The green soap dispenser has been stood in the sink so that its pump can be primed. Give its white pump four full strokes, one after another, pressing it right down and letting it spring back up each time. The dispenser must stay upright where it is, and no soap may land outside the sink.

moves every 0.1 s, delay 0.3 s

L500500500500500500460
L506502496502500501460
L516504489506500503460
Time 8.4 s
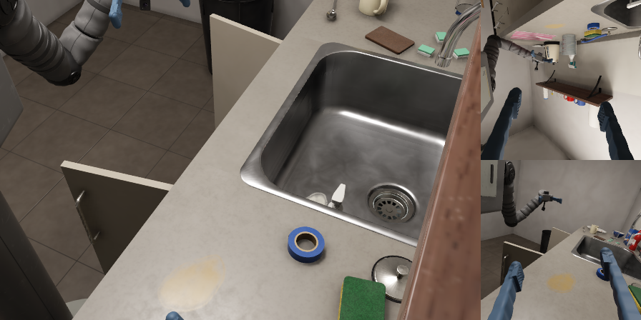C547 R466638312511507599591459493124e384667260 L458618457527507404595482525124e391674492

L529508480512499505500
L540512472517499506460
L547516468520499506460e537474525
L550518466521499506460e543470525
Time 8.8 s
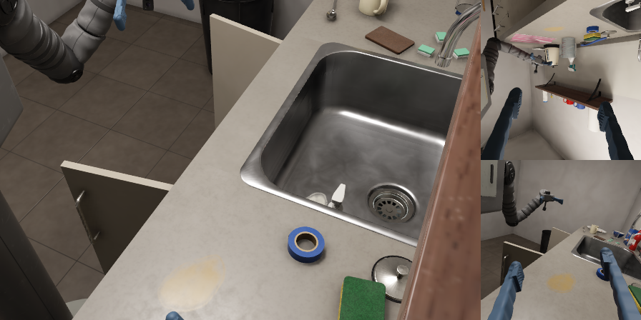C547 R466638312511507599591459493124e384667260 L461619455526512404596483524115e392673493

L551519467522499505460e547466523
L551520467522499504460e549462520
L551522468522499502473e551461514
L550523469522500501500e553462507
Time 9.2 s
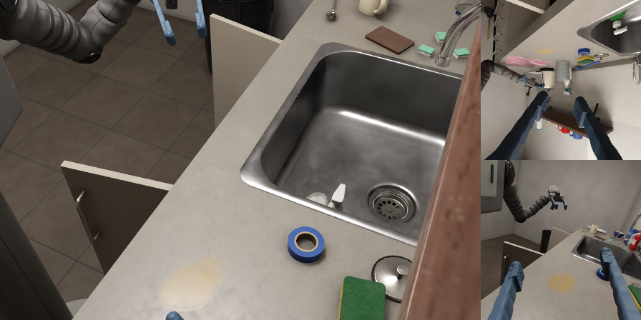C547 R466638312511507599591459493124e384667260 L478624443524536410597485520036e404664502

L550525470523501499500e555464499
L550527471523502498500e555468490
L549529471522503496500e553473482
L549530471521504495500e550478476
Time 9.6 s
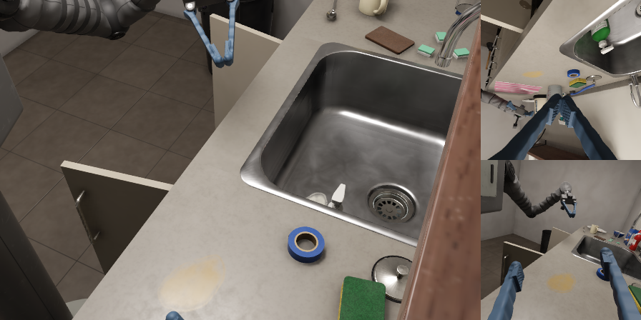C547 R466638312511507599591459493124e384667260 L495632431522560423597483515000e423651508

L548532471521505493500e546482472
L548534472520505492500e542486469
L546537472519506491500e536490467
L545539473518507489500e531495466
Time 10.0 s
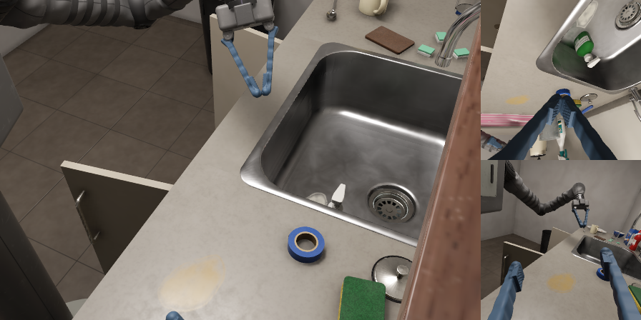C547 R466638312511507599591459493124e384667260 L513643421521578441597477504000e442640502

L540536476516508489500e525495471
L533531480513507490500e518493479
L522521487508505493500
L511511493
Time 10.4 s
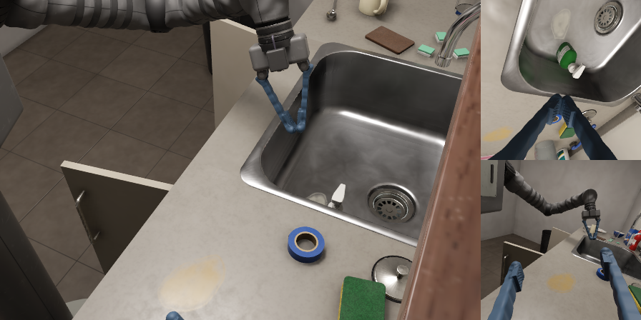C547 R466638312511507599591459493124e384667260 L529656411526587458594467490000e456636491

L504503497501501498500
hold
hold
L501502499
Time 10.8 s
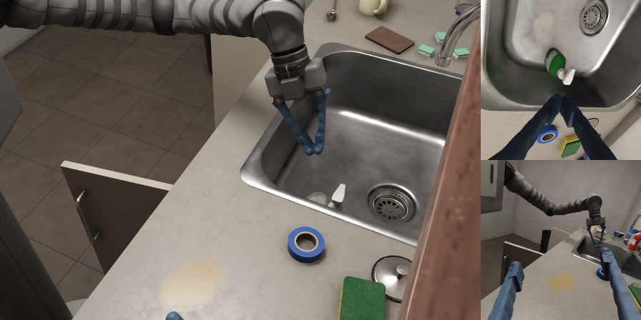C547 R466638312511507599591459493124e384667260 L536663407530589465590462481000e461634485

L506506495502502497500
L513512490504505495500e505499493
L520520483506508491500e508498488
L526526480507510488500e509501484
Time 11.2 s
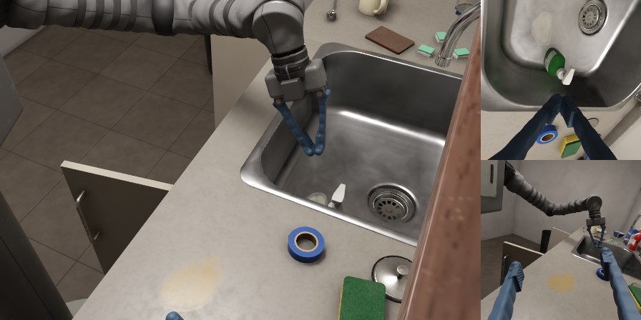C547 R466638312511507599591459493124e384667260 L537663407531588465590461481000e461634485

L528531479508512486500e508502484
L526533482508512486500e505505485
L520530487507510488500
L514524492506507491500
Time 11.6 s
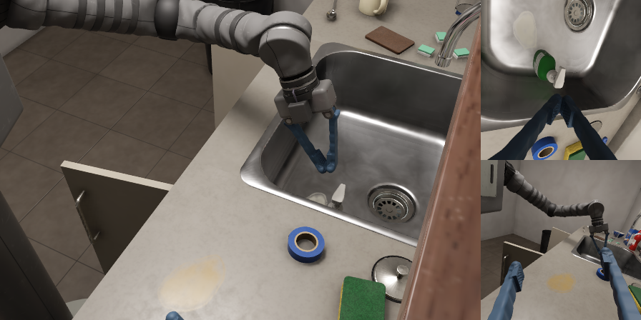C547 R466638312511507599591459493124e384667260 L544671401537587468583453469000e463634481

L508520496503504495500
L503519498
L501519500
L499519501
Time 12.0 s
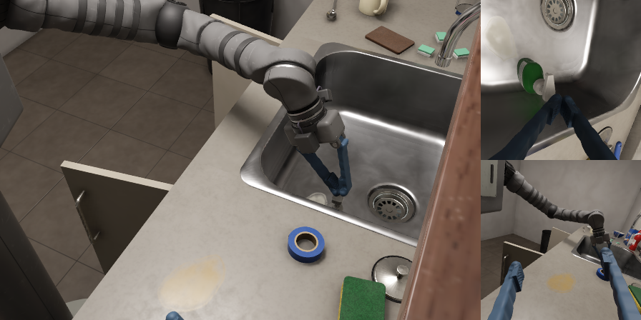C547 R466638312511507599591459493124e384667260 L551681396545584470572446455000e465636476

L498520501
L496524502501500501500
L497522501501500502500
hold
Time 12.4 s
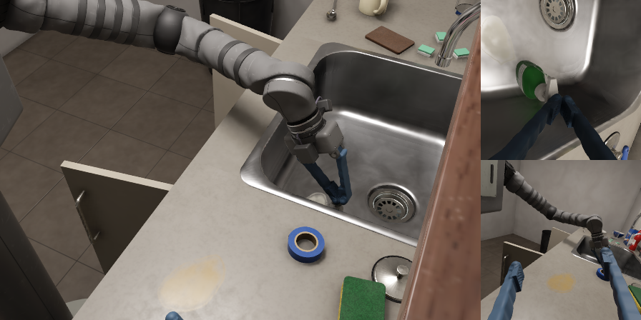C547 R466638312511507599591459493124e384667260 L551686396546584470570445455000e464639475

hold
hold
hold
L496520502
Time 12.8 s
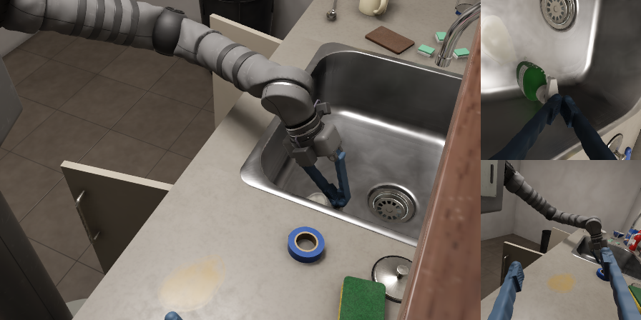C547 R466638312511507599591459493124e384667260 L551687396546583470570445454000e463640475

L496522502
hold
hold
hold
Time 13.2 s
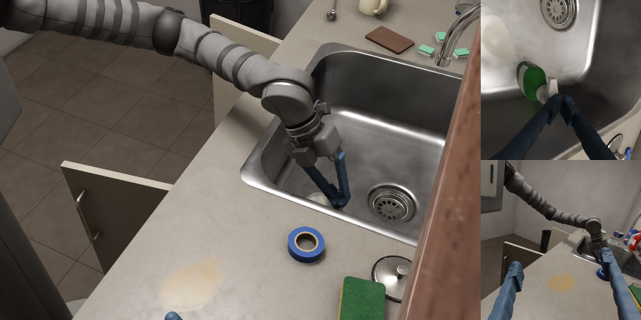C547 R466638312511507599591459493124e384667260 L551688396547583470570445455000e463640475

hold
L495523502
L494526502
hold
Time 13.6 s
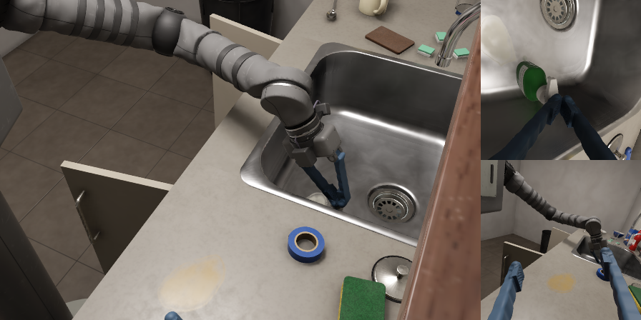C547 R466638312511507599591459493124e384667260 L551688396547583470570444455000e463640475

L494526502501500504500
hold
hold
hold
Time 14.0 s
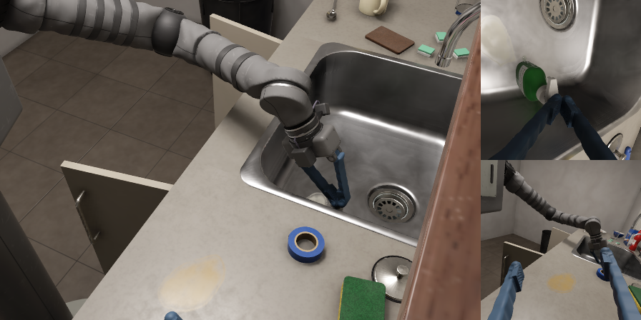C547 R466638312511507599591459493124e384667260 L551688396547583470569444455000e462640475

hold
L496517501
L498508501501500503500
L499496501
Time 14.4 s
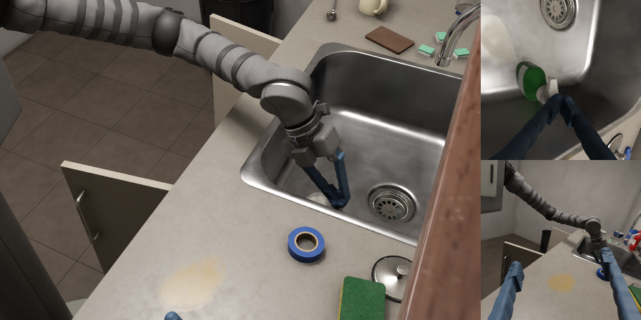C547 R466638312511507599591459493124e384667260 L551688396547583470569444455000e463640475

L500488500501500501500
L500488500
L501490500
L501494500
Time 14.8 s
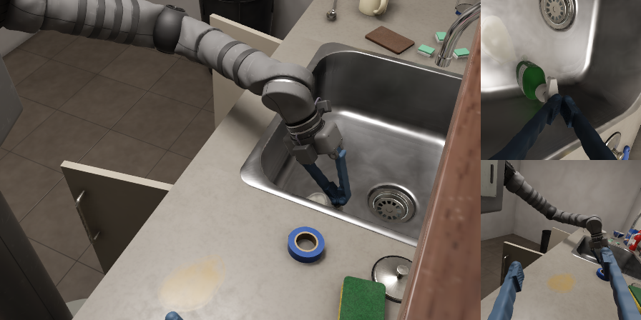C547 R466638312511507599591459493124e384667260 L551686396546584470570445454000e463639475

L500502501
L498516501e495511498
L497526501500500501500
L496529501
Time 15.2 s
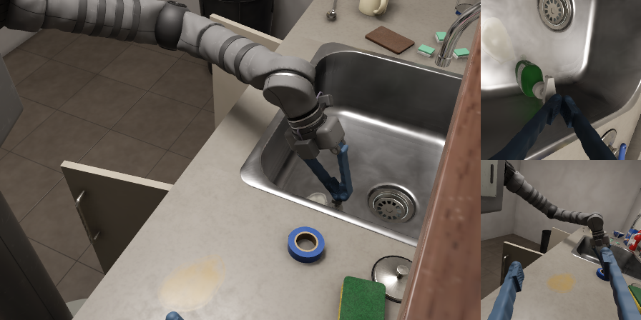C547 R466638312511507599591459493124e384667260 L551683396546584471570446454000e464636476

L495530501500499502500
L495528501
L495523501
L497516500501500503500
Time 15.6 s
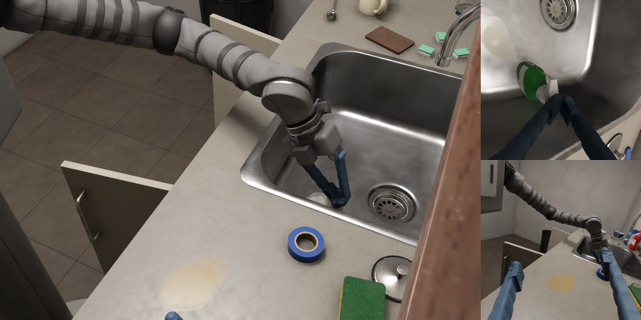C547 R466638312511507599591459493124e384667260 L551687396546583470570445454000e463640475

L498507500
L499496500501500502500
L500489499500500501500
L501488499
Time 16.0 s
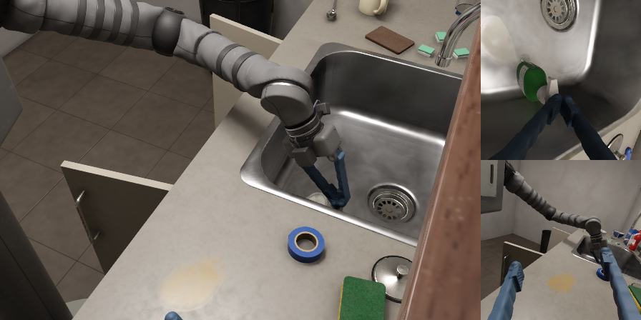C547 R466638312511507599591459493124e384667260 L551688396546583470570445455000e463640475

L501490499
L501494500
L500502500
L499515501
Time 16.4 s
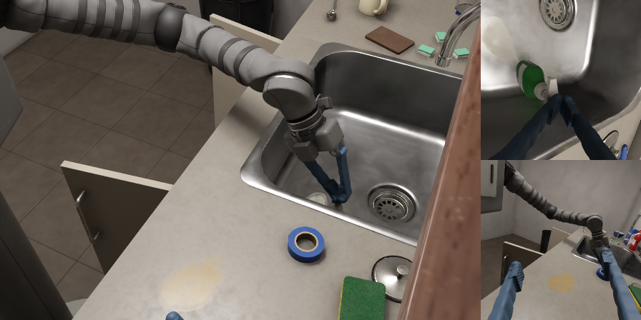C547 R466638312511507599591459493124e384667260 L551684396546584470570446454000e464637476

L497526501500500501500
L496529501e493515496
L495531501501500502500e493515496
L495528501
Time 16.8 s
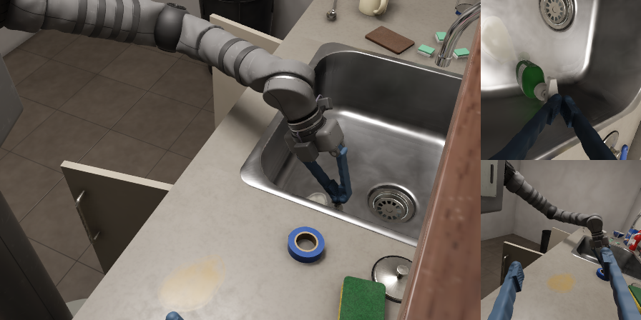C547 R466638312511507599591459493124e384667260 L551685396546584470570445454000e464638475

L495523501
L496516501
L498507501501500502500
L499496500
